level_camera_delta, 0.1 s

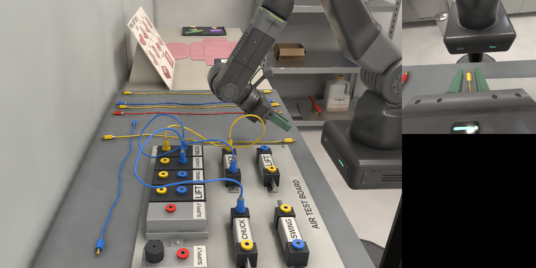R 235 460 935, 80 60 6, 7 1 -100, 24. Base. Camera 524, 0 47 88, 100 0 0

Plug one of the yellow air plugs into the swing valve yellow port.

R505517506499499496500 B500500500
